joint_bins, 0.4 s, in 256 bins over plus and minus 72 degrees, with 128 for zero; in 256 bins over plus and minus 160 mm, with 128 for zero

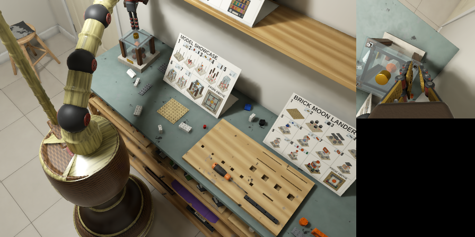R joints -40 52 9 42 0 76 -96, 654 522 190, 0 0 -100, 70 72 0, 15. Torso joints 212. Base. Camera -55 -830 1298, 35 47 -81, 79 -61 -1

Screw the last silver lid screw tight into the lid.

128 130 127 126 128 129 36 0 128 128 128 128
